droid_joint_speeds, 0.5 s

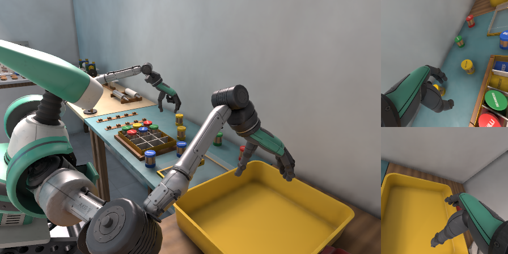R joints 141 80 -86 98 -107 95 -139, 550 -471 190, 0 0 -100, 87 -50 0, 96, tips 15 -12 123, 21 106 124, 4 106 125, -13 107 122, -28 104 102. L joints 126 51 -87 80 98 -69 -3, 680 230 114, -1 1 -100, -84 54 1, 53, tips 15 -13 125, 24 -81 126, 6 -81 126, -10 -40 66, -22 -39 59. Torso joints 78. Base. Camera 81 -819 541, 53 75 -39, 83 -56 4

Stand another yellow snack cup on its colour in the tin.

[0.00, 0.00, 0.00, 0.00, 0.00, 0.00, 0.00, 0.00, 0.000, 0.000, 0.000, 0.000, 0.000, 0.000, 0.000, 0.000, 0.000, 0.000, 0.000, 0.000, 0.000, 0.000, 0.000, -0.13, -0.47, 0.06, -0.96, -0.03, 0.03, -0.32, 0.45, 0.000, 0.000, 0.000, 0.000, 0.000, 0.000, 0.000, 0.000, 0.000, 0.000, 0.000, 0.000, 0.000, 0.000, 0.000, 0.000, 0.000, 0.000, 0.000]
